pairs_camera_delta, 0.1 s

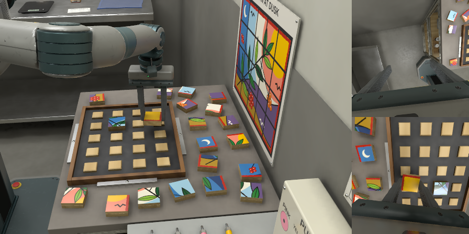R -71 -3 1134, 0 84 54, -100 -2 4, 53. L -190 -506 1458, 0 84 54, 10 54 -84, 128. Base. Camera 673, 0 -84 -54

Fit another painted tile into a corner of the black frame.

R: position x=+17 y=+45 z=-68 rotation rx=+0.0 ry=-3.4 rz=-2.1 grip=-6 | L: position x=+0 y=+0 z=-1 | base forward=+0 left=+0 turn_left=+0.0
